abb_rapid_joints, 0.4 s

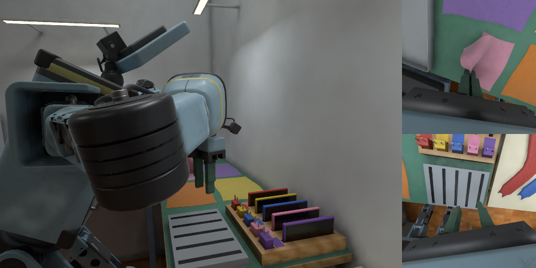R joints 113 67 -75 137 -82 99 -130, 348 -270 982, 0 0 -100, 36 -93 0, 37. L joints -10 120 22 134 87 -74 62, 358 377 914, 0 27 -96, 1 -96 -27, 2. Torso joints 406. Base. Camera 242 -774 1176, 20 97 -13, 98 -20 -3
T_ROB_R: MoveAbsJ [113.2,67.0,-74.7,137.3,-82.0,98.9,-130.1], vmax, fine, tool0;
T_ROB_R: g_MoveTo 36.5;
T_ROB_L: MoveAbsJ [-10.4,120.4,22.3,134.4,87.1,-74.2,62.0], vmax, fine, tool0;
T_ROB_L: g_MoveTo 2.4;
Set_torso [406.4];
Set_base [0.0,0.0,0.0];

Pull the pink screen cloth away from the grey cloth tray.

T_ROB_L: MoveAbsJ [-10.4,120.4,22.3,134.4,87.1,-74.2,62.1], vmax, fine, tool0;
T_ROB_L: g_MoveTo 0.0;
Set_base [-0.1,-0.1,0.0];
